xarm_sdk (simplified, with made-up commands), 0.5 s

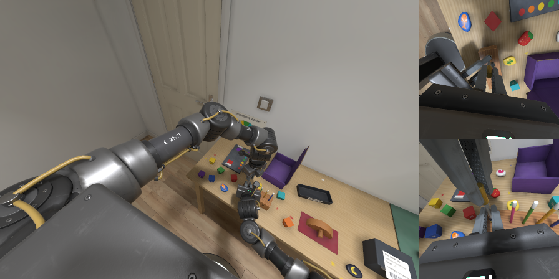R 560 27 107, 85 15 -50, 18 -98 0, 11. L 563 28 165, 0 0 -100, 84 -54 0, 12. Base. Camera 122 38 828, 63 33 -70, 47 -88 0
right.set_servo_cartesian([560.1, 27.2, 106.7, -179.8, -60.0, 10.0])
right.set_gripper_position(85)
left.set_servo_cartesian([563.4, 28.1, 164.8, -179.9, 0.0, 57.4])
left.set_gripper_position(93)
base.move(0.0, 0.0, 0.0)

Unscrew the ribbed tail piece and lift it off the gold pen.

right.set_servo_cartesian([559.8, 27.4, 106.6, -179.9, -60.0, 10.1])
right.set_gripper_position(46)
left.set_servo_cartesian([563.2, 28.2, 164.7, -179.9, -0.1, 90.8])
left.set_gripper_position(49)
